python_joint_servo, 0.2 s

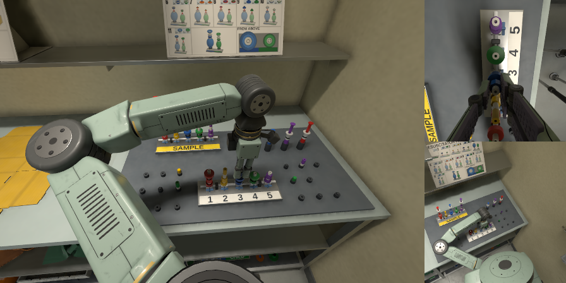R joints -55 102 72 127 69 97 8, 578 -71 113, 1 0 -100, -99 -11 -1, 16. Torso joints 558. Base. Camera 239 3 534, 74 3 -67, 4 -100 0
arm.servo_j([-0.952, 1.783, 1.251, 2.214, 1.212, 1.691, 0.144])
arm.gripper.move(0.016)
torso.move(0.558)
base.move(0.000, 0.000, 0.000)

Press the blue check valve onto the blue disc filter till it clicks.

arm.servo_j([-0.951, 1.785, 1.248, 2.211, 1.207, 1.694, 0.145])
arm.gripper.move(0.009)
